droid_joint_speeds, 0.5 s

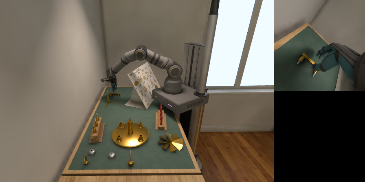R joints 32 55 -17 78 -31 51 108, 355 -424 855, 0 0 -100, -63 -77 0, 27, tips 13 19 105, 20 59 106, 5 60 105. Torso joints 575. Base. Camera 831 808 1414, -46 -79 -40, -86 50 -1

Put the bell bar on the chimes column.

[-0.08, 0.17, -0.07, -0.03, -0.14, -0.14, 0.27, 0.77, 0.000, 0.001, 0.000, 0.000, -0.001, 0.000, 0.000, 0.002, -0.001, 0.000, 0.000, 0.000, 0.000]
